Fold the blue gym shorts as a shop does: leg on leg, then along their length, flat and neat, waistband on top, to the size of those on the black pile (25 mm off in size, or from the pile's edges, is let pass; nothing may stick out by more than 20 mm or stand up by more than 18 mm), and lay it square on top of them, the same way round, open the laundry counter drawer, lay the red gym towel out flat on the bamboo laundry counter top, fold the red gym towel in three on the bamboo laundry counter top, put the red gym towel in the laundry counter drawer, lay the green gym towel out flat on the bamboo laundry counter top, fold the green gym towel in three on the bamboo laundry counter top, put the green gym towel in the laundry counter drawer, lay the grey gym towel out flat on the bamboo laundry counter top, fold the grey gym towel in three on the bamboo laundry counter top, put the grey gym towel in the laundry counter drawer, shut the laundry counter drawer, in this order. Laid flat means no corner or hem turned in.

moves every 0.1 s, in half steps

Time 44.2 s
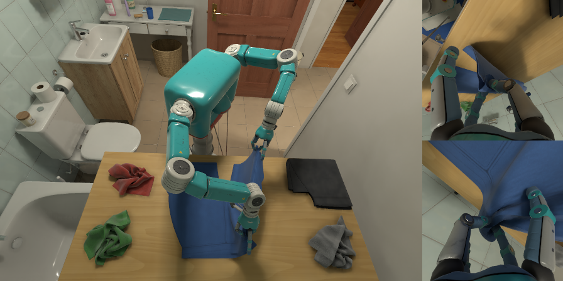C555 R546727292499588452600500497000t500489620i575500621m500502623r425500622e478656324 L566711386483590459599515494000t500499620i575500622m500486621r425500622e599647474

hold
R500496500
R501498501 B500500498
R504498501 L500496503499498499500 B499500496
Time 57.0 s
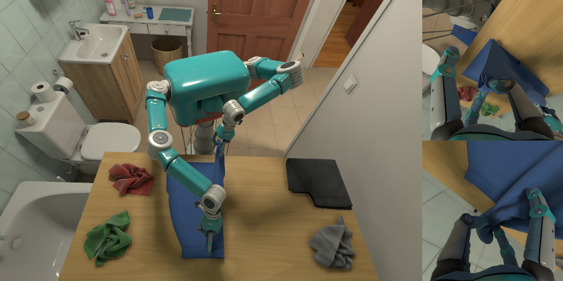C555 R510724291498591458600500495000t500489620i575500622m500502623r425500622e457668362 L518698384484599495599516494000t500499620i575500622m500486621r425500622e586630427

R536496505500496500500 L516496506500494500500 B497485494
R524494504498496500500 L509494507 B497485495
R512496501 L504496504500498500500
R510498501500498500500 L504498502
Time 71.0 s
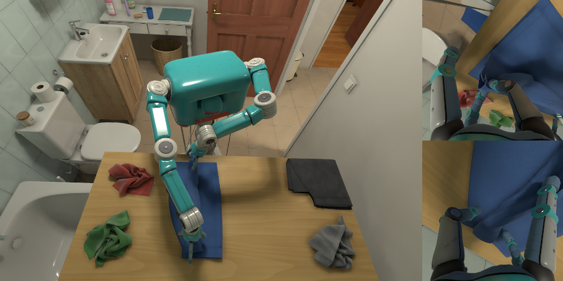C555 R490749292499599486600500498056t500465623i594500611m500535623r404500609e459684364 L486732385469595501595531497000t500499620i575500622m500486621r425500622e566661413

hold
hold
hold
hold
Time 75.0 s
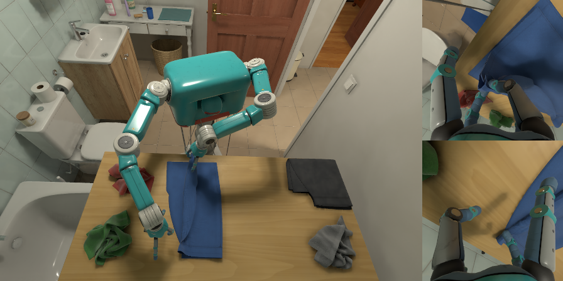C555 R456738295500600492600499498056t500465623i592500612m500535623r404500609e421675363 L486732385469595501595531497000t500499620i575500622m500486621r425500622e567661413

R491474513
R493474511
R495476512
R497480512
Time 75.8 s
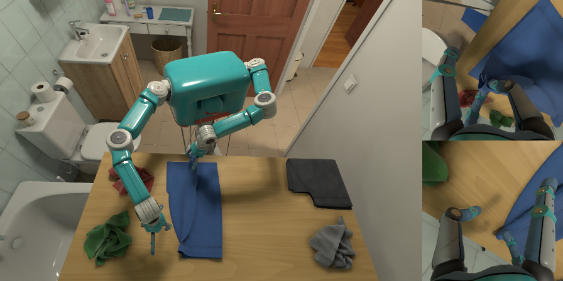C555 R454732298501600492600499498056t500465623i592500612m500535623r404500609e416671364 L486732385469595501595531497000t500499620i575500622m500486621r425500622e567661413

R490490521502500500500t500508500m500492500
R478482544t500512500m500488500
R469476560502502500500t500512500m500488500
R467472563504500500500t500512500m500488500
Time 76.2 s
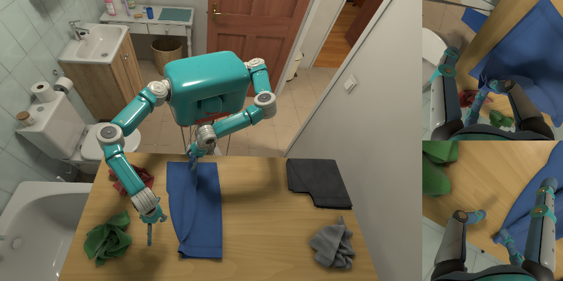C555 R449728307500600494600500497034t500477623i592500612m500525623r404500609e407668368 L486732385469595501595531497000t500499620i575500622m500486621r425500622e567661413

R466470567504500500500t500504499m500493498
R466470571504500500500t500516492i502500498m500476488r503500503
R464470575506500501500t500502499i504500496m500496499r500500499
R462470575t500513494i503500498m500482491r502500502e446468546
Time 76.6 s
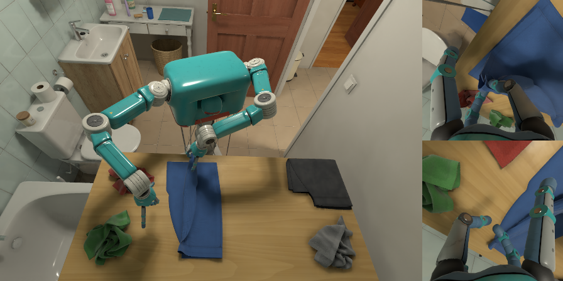C555 R442723323500600497600500497009t500487620i592500613m500510619r405500610e394663377 L486732385469595501595531497000t500499620i575500622m500486621r425500622e567661413

R464472571504500500500t500495504i505500496m500508505r499500499
R468472566504500500500t500504498i503500497m500493497r499500499
R471476558504500500500t500514491i499500501m500481486r501500501
R476480548504500500500t500495503i502500498m500507504r498500498
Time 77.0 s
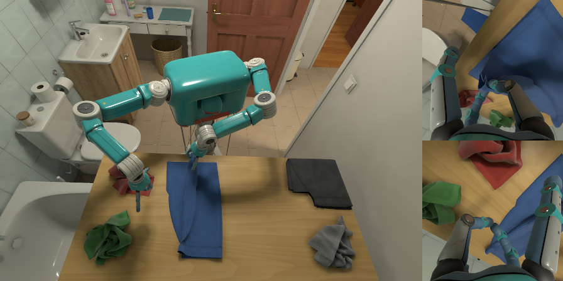C555 R435718336499600499600501497000t500494617i594500610m500502615r407500611e384657387 L486732385469595501595531497000t500499620i575500622m500486621r425500622e566661413

R486488529i502500498m500513507r497500497
R495494510r497500497
Ri502500498r497500497
Ri502500498r498500498
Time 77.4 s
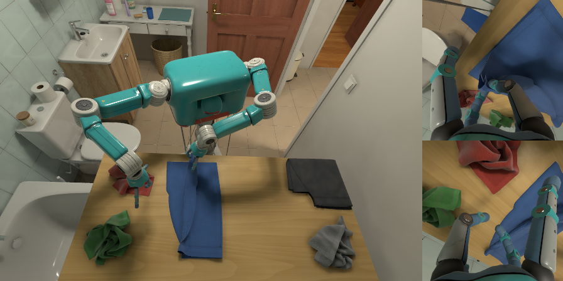C555 R433717338499600500600501497019t500483623i594500611m500516623r406500611e382656389 L486732385469595501595531497000t500499620i575500622m500486621r425500622e566661413

hold
hold
R502496500 B500500499
Rr498500498 L502498500500498500500 B500500497
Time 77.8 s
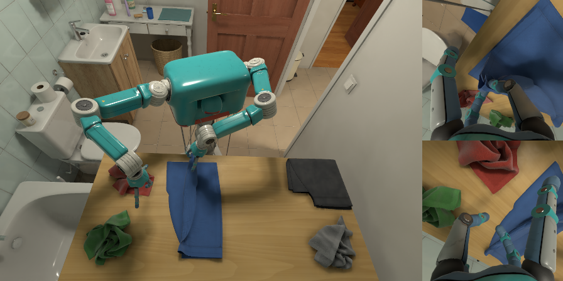C555 R434717338499600500600501497020t500483623i594500611m500516623r407500611e382656389 L486732385469595501595531497000t500499620i575500622m500486621r425500622e566661413

R504498500i502500498 B500500495
R504498500 L502496502 B500500492
R504496500500498500500r498500498 L502496502 B500500490
R506496498i502500498 L504496502500498500500 B500499488
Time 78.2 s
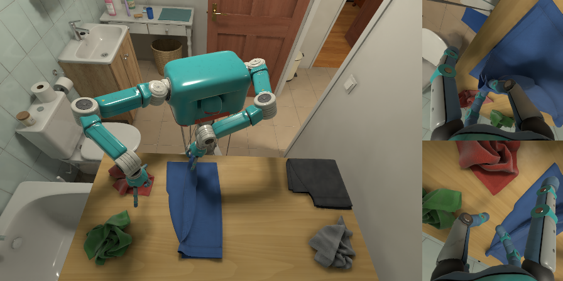C555 R432717339499600500600501496020t500483623i593500612m500517623r408500612e381656391 L485732386469595501595531496000t500499620i575500622m500486621r425500622e566661412

R512498495500498500500r498500498 L508498501500496500500 B500499487
R517498491500496500500r496500496 L510498499500496500500 B500498486
R521496489500494498500i502500498 L512498499500496500500 B500498485
R522496489500494498500 L514498499500494500500 B500497483
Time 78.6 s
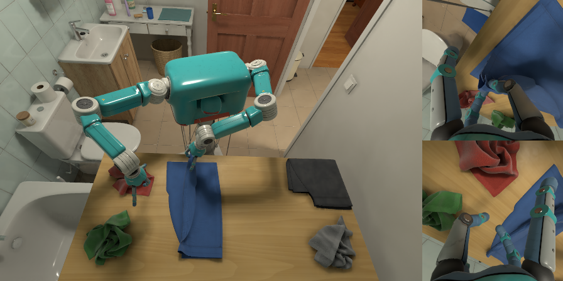C555 R431717340500600501600500495020t500483623i592500612m500517623r408500612e381657393 L484732386469595502595531495000t500499620i575500622m500486621r425500622e566660410

R524498489500494500500i502500498 L516498498500494500500 B500497482
R526498486500494500500i502500498 L516496498500494500500 B500496481
R528498484500494500500 L518496496500494500500 B500495480
R530498484498494500500 L520498498500494500500 B500494479
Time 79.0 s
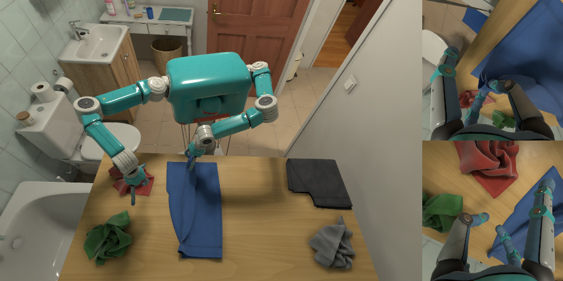C555 R430717341500600501600500494020t500483623i590500614m500517623r408500612e381659395 L483732386469595502595531494000t500499620i575500622m500486621r425500622e566659406

R533498481498492500500i504500497 L520498497500492500500 B500493479
R535498480500492500500 L522496497500492500500e522500499 B499492478
R537498480500490500500e530502470 L522498497500492500500 B499491478
R537496481500490500500i503500497 L524498496500490500500 B499490477
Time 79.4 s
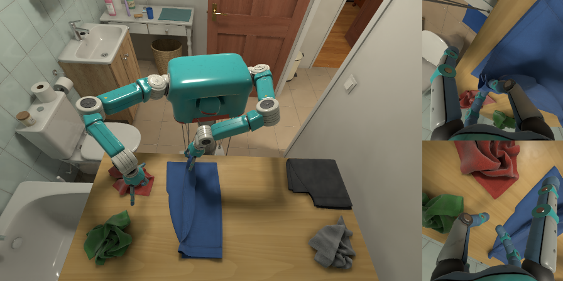C555 R429717341500600500600500493020t500483623i593500611m500517623r408500612e382660397 L483732386469595502595531493000t500499620i575500622m500486621r425500622e567658401

R536496478500492500500i503500497 L522496498500490500500 B498489478
R540498477500492500500i503500497 L524496497500492500500e512478503 B498488477
R538496481500490500500i502500498 L524498499500492500500e501458508 B498487474
R533498481500490500500 L522496497500492500500e498448512 B497486477
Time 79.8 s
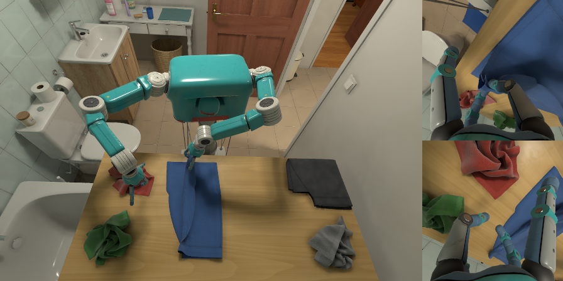C555 R429717341500600501600500493020t500483623i593500612m500517623r408500612e384661398 L483732386469595502595531493000t500499620i575500622m500486621r425500622e565653397

R539498479498490500500 L524496496500490500500e498454513 B497485477
R541496480498492500500i502500498 L524496497500490500500e500460512 B498484474
R535496480500492500500i502500498 L522498497500492500500e499464513 B498483477
R538500477500490500500i502500498 L523498495500492500500e503468512 B498482480
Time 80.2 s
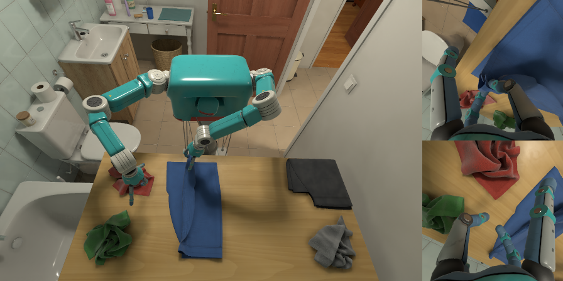C555 R429717341499600501600501493020t500483623i591500613m500517623r408500612e387662400 L483732385469595502595531493000t500499620i575500622m500486621r425500622e561643396

R542498479500490500500 L526496496500490500500e504474509 B498481478
R537494482499492498500 L522496498500490500500e503476510 B498480480
R534496482499492498500 L520496498500492500500e503478510 B498479481
R531498485498492501500 L520496498500494500500e502482508 B498478481
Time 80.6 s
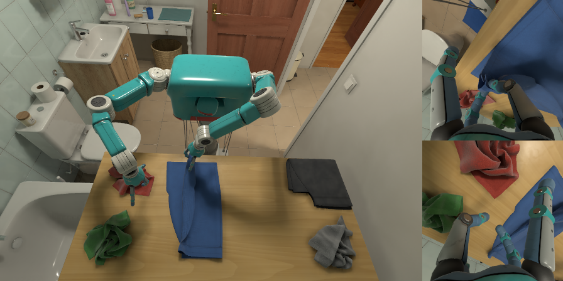C555 R430717340500600501600500494020t500483623i590500614m500517623r408500612e390663402 L483732386469595502595531494000t500499620i575500622m500486621r425500622e558638394

R529498485498494501500 L518496498500494500500 B498477482
R527496487500494500500 L516498499498494501500 B499476483
R525496487500494500500 L515498501498494501500 B500476484
R523496487500494500500 L515496499500494500500e499484509 B500475489
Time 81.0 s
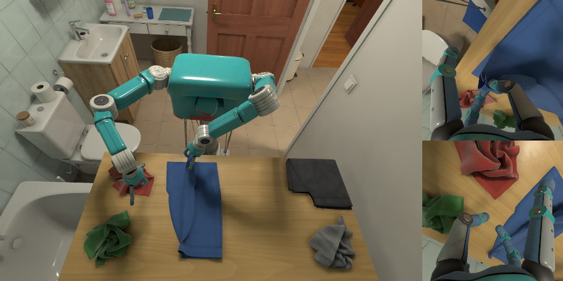C555 R429717341500600501600500493020t500483623i590500614m500517623r408500612e392664404 L483732386469595502595531493000t500499620i575500622m500486621r425500622e555634393

R529498485500494500500 L516496498500494500500 B499474491
R525496488500494500500 L515496501500494500500 B500474490
R515496494 L511498500 B500474489
R507498495498498501500 L506500500499498498500 B501473495
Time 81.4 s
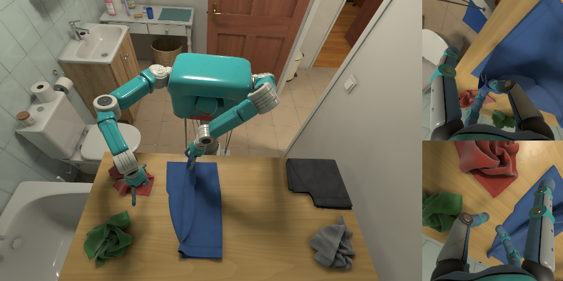C555 R431717340500600501600500495020t500483623i590500614m500517623r408500612e395664404 L484732386469595502595531495000t500499620i575500622m500486621r425500622e554632393

R512498493498496501500 L508498499500496500500
R513496495 L507496501500496500500 B501472501
R514496496500498500500 L507496501
R508496499500498500500 L505496502500498500500
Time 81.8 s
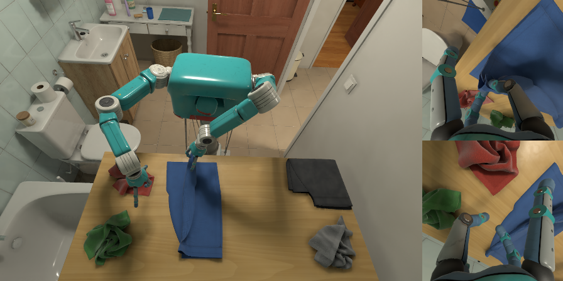C555 R433717339499600500600501496020t500483623i590500614m500517623r408500612e397665403 L485732386469595501595531496000t500499620i575500622m500486621r425500622e554631394

hold
L500498500500500500500
hold
hold
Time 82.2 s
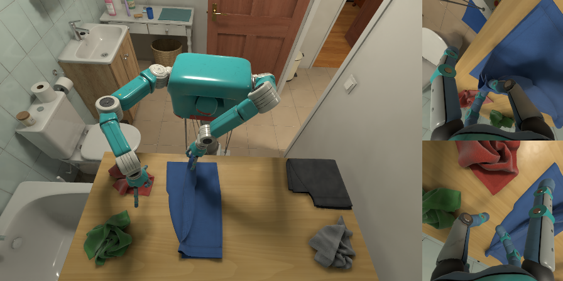C555 R433717339499600500600501497020t500483623i590500614m500517623r408500612e398665403 L485732386469595501595531497000t500499620i575500622m500486621r425500622e554631394

B500500500
hold
hold
R503496501
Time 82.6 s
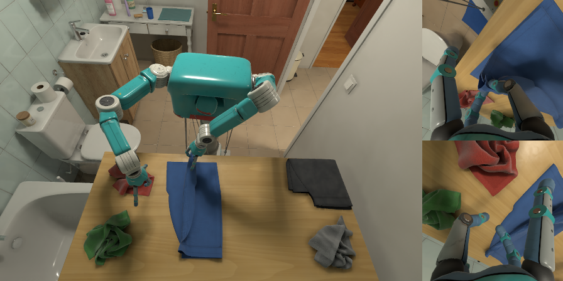C555 R433717340499600500600501496020t500483623i590500614m500517623r408500612e398665404 L485732386469595501595531496000t500499620i575500622m500486621r425500622e554631394

R504498498 L504498498
hold
hold
hold
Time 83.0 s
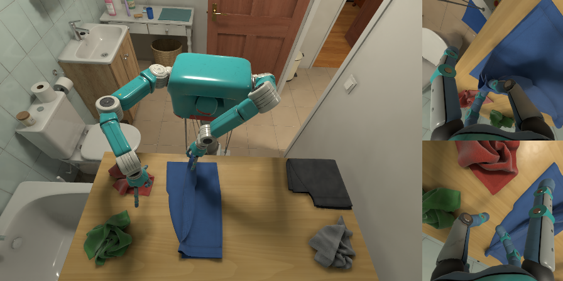C555 R433717339499600500600501497020t500483623i590500614m500517623r408500612e398665403 L486732386469595501595531497000t500499620i575500622m500486621r425500622e554631394

L499498503
R498498501 L498498501
L498498501498504501500
L499498503496510500500
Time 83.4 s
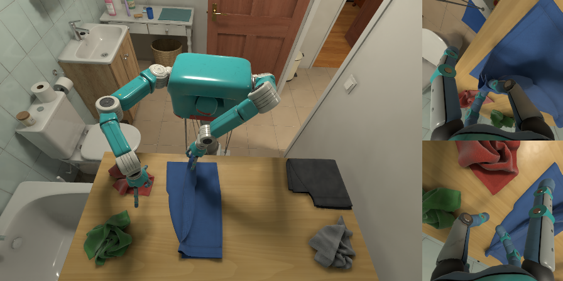C555 R433717339499600500600501497020t500483623i590500614m500517623r408500612e398665403 L485732386469595501595531494000t500499620i575500622m500486621r425500622e554631393

L499498503496516500500e493496505
L498498501494518500500
L498498501494518500500e490494506
L497500503494520500500
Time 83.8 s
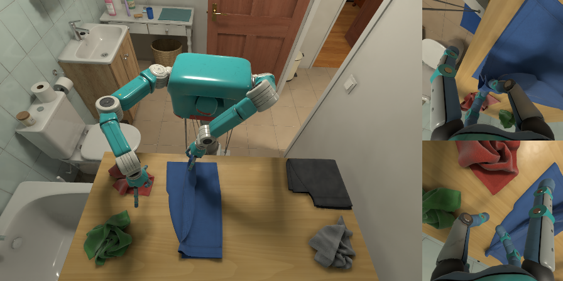C555 R433717339499600500600501497020t500483623i590500614m500517623r408500612e398665403 L485732386469595501593530480000t500499620i575500622m500486621r425500622e553630395

L494502502492520501500
L496504500492522501500
L496502500494522500500
L494504500494522500500
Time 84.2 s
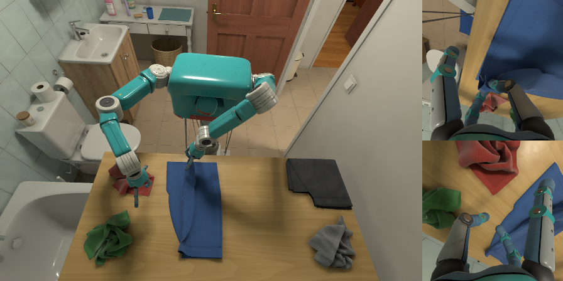C555 R433717339499600500600501497020t500483623i590500614m500517623r408500612e398665403 L484734385469595501588529464000t500499620i575500622m500486621r425500622e552632394

L487508501493518503500
L481516501493514505500
L477522501494512507500
L475526502496512506500
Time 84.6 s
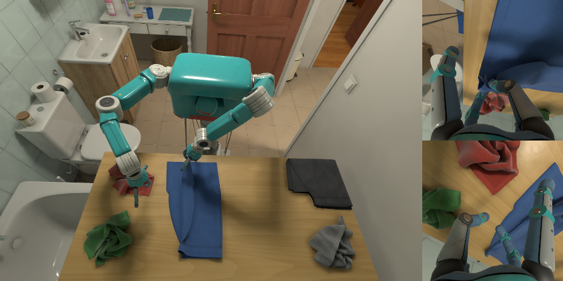C555 R433717339499600500600501497020t500483623i590500614m500517623r408500612e398665403 L479738385465594500583531453000t500499620i575500622m500486621r425500622e550636392

L472526501496512506500
L474524500496508506500
L477522501498504505500
L477520501
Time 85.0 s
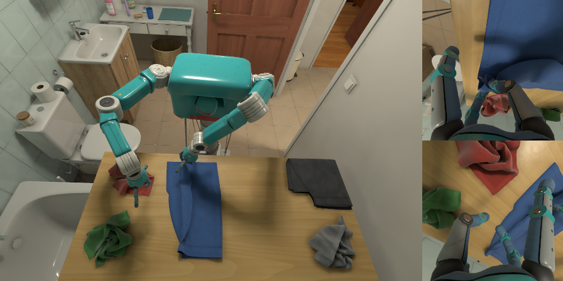C555 R433717339499600500600501497020t500483623i590500614m500517623r408500612e398665403 L474744385462592501579533448000t500499620i575500622m500486621r425500622e545642391

L477518501
L478518500499500503500
L478516500
L481514501e493528494
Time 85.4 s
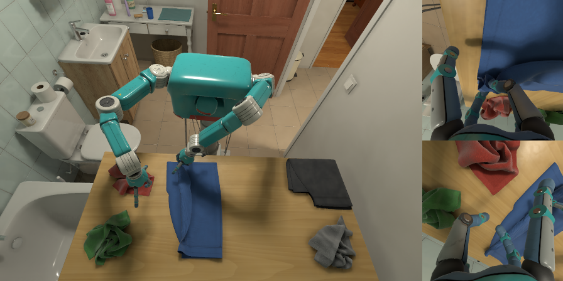C555 R433717339499600500600501497020t500483623i590500614m500517623r408500612e398665403 L469748385461592501578534448000t500499620i575500622m500486621r425500622e541647391

L483512501
L485512500
L488506503
hold
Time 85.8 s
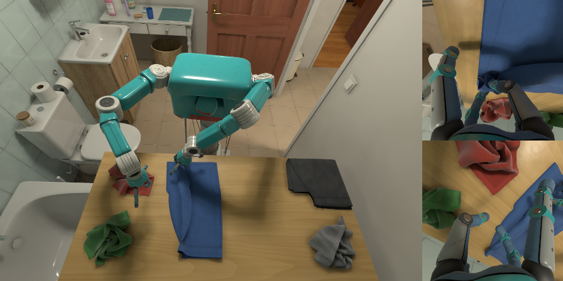C555 R433717339499600500600501497020t500483623i590500614m500517623r408500612e398665403 L466751385461592501578534448000t500499620i575500622m500486621r425500622e540652390

hold
hold
E510500
E527500
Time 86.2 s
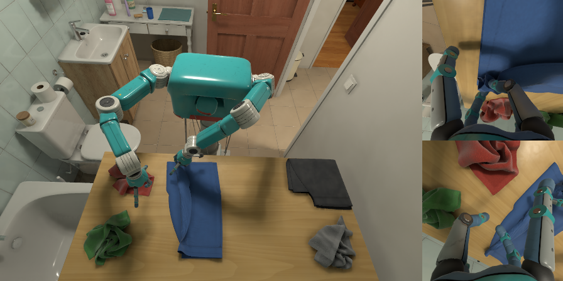C555 R433717339499600500600501497020t500483623i590500614m500517623r408500612e398665403 L466751385461592500578534448000t500499620i575500622m500486621r425500622e540651391

E537500
E532500
hold
hold
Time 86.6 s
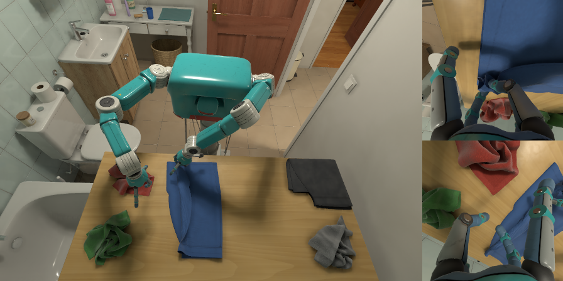C555 R433717339499600500600501497020t500483623i590500614m500517623r408500612e398665403 L466751385461592500578534448000t500499620i575500622m500486621r425500622e540651391

hold
hold
hold
hold
L500496500
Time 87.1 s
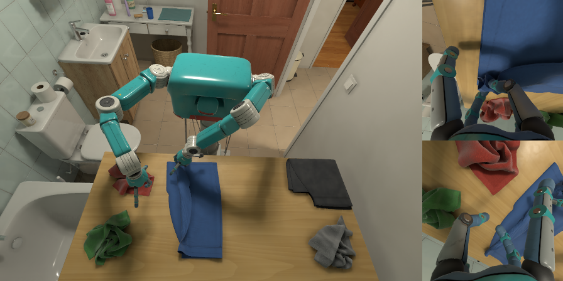C555 R433717339499600500600501497020t500483623i590500614m500517623r408500612e398665403 L466751385461592500578534448000t500499620i575500622m500486621r425500622e540651391

L500494500t500481480i504500498m500535469r496500498
L500494502502500500500t500502496i513500493m500515490r488500494
L500492502t500523503i519500488m500492501r481500488
L502492501t500527504i515500490m500485503
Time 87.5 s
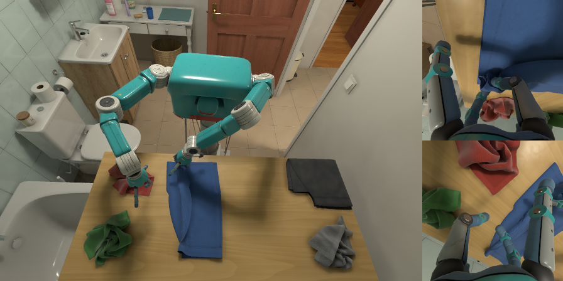C555 R433717339499600500600501497020t500483623i590500614m500517623r408500612e398665403 L466750385461592501579534448010t500511620i589500614m500487619r412500615e541652390

L502492501t500527504i511500492m500480505
L500494502t500512502m500488503r494500495
L500494502t500502500m500496500
L500492502
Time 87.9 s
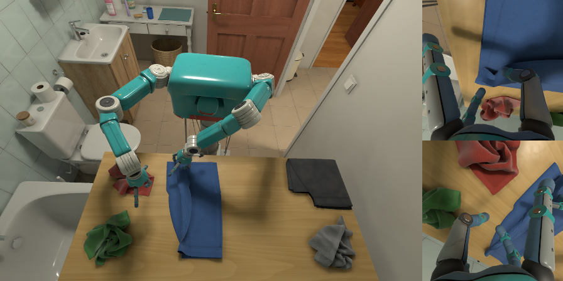C555 R433717339499600500600501497020t500483623i590500614m500517623r408500612e398665403 L466749385461592501579534448042t500528623i597500608m500472623r405500609e541651390

L500492502500502500500m500501500
hold
hold
hold
L508474500499500496500t500504500m500496500
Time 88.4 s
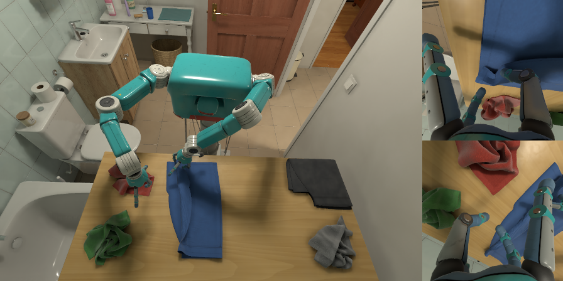C555 R433717339499600500600501497020t500483623i590500614m500517623r408500612e398665403 L466748385461592502578534447041t500527623i596500608m500473623r404500609e542651390

L518450498497504495500t500508500m500492500e524470498
L526442496496508493500
L534446494496510491500
L540448488495516489500
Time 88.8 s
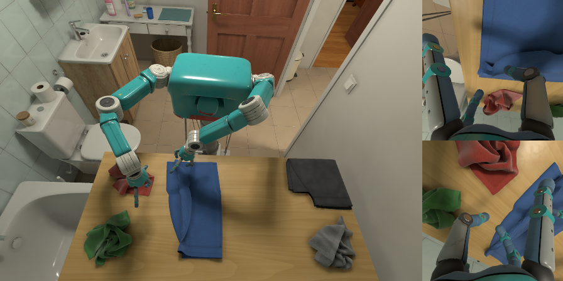C555 R433717339499600500600501497020t500483623i590500614m500517623r408500612e398665403 L472738383466594501577528443055t500535623i596500608m500466623r404500609e548643390

L548450484493522489500
L558456478493526489500
L565458472493528487500
L571464468493528487500
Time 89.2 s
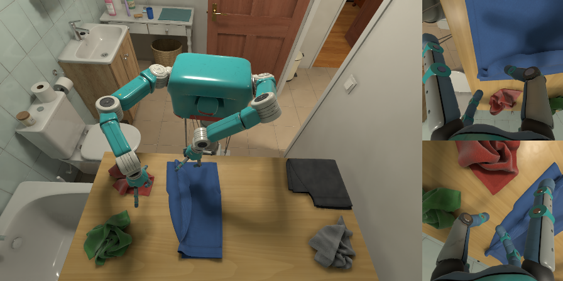C555 R433717339499600500600501497020t500483623i590500614m500517623r408500612e398665403 L484728378475597502567519428056t500535623i596500608m500465623r404500609e559639388

L572468466493528487500
L572474466493530487500
L572480468493530487500
L572484468495530487500
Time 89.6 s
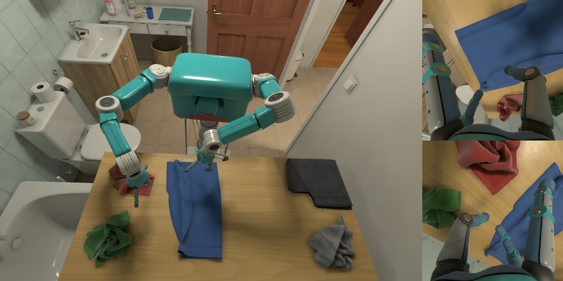C555 R433717339499600500600501497020t500483623i590500614m500517623r408500612e398665403 L500723370484599501550509414056t500535623i596500608m500465623r404500609e571637388

L570486466497528488500
L568486467497526488500
L569488469497526488500
L565492470498526490500
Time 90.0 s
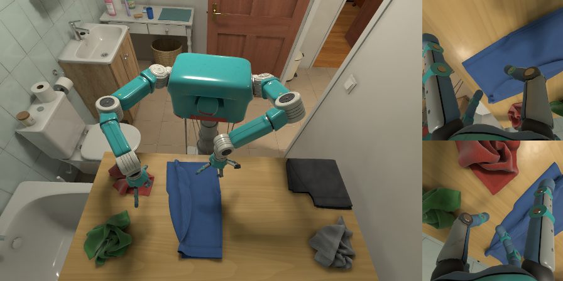C555 R433717339499600500600501497020t500483623i590500614m500517623r408500612e398665403 L516720363493600501532504405056t500535623i596500608m500465623r404500609e581637388

L561494471498524490500
L554494475498520490500
L547496480498518492500
L528496489
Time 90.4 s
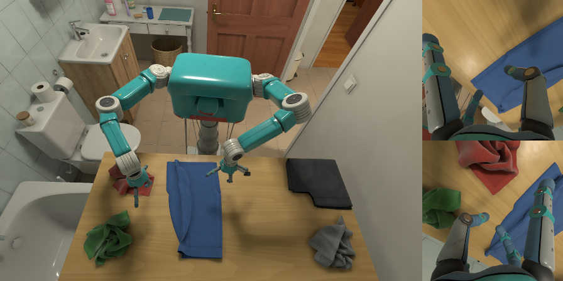C555 R433717339499600500600501497020t500483623i590500614m500517623r408500612e398665403 L528720357499600501516501401056t500535623i596500608m500465623r404500609e588638388

hold
hold
hold
hold
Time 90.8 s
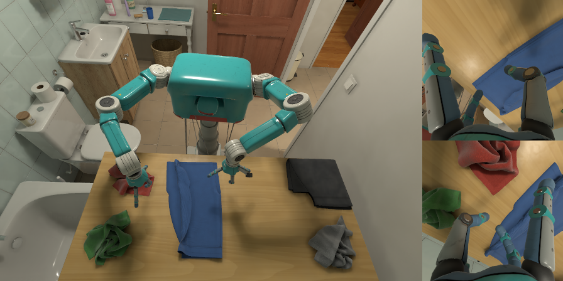C555 R433717339499600500600501497020t500483623i590500614m500517623r408500612e398665403 L529719356500600501515501401056t500535623i596500608m500465623r404500609e588638388

R521508503500498500500t500505500i506500495m500496500 L507498502
R543520506500496500500t500506500m500495500 L515498501
R557528507500494500500 L523498501498502500500
R563532505500492500500t500505500m500495500 L525496502
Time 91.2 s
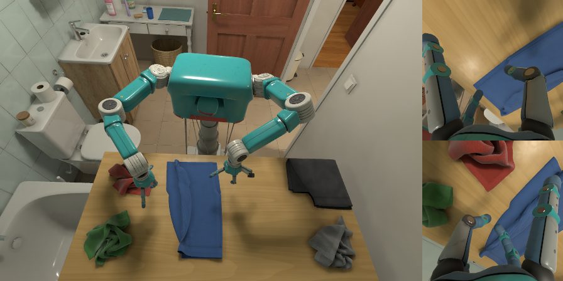C555 R441721340499600501600501500011t500488623i595500610m500513623r408500612e401667401 L532720356500600500515500401056t500535623i596500608m500465623r404500609e591638389

R567534506498492500500t500505498m500494497 L527496500
R572538509498492499500t500516490i499500501m500478486r498500498 L529496499
R577540510500490498500t500505498i500500499m500494497r496500497 L533498502500500498500
R577540510500490500500t500511493i498500501m500485490r498500498e547522482 L535498502
